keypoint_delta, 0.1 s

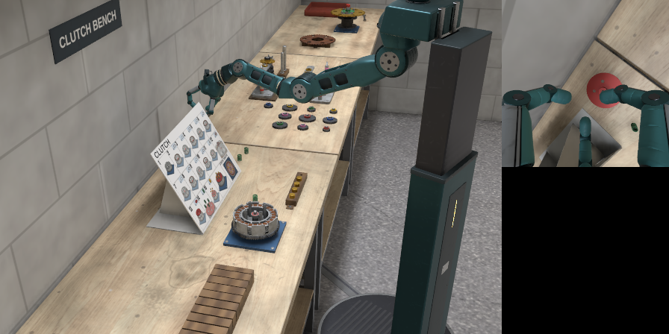R -204 882 2098, -42 90 12, 89 43 -14, 47, tips 0 -31 136, 28 16 136, -27 16 136. Base. Camera 1905, -1 47 88, 100 2 0

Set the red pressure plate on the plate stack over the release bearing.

R500522500496498501504502499t500500500i500500500m499500500 B500500500
